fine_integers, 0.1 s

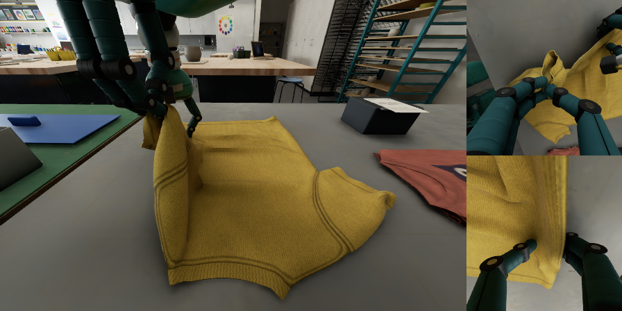R 546 134 19, 7 2 -100, -34 94 0, 22, tips 0 -19 146, 12 18 147, -12 20 147. L 374 97 146, 0 0 -100, 97 -25 0, 0, tips 0 9 144, 12 -3 146, -12 -2 147. Base. Head 0 35. Camera 193 0 198, 82 0 -57, 0 -100 0
54615,13393,1868,-5228,30274,197,2167,0,-1937,14588,1152,1838,14711,-1151,2044,14677,37426,9675,14576,-24847,-19166,-27,0,0,865,14404,1152,-315,14608,-1151,-181,14654,0,0,0,7,6106

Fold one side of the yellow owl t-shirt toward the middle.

54616,13294,1768,-5222,30277,210,1149,0,-1337,14588,1151,1238,14711,-1151,1544,14677,37428,9675,14586,-24849,-19165,-25,0,0,-1646,12935,1152,1707,13397,-1151,2008,13332,5,-11,0,15,6110
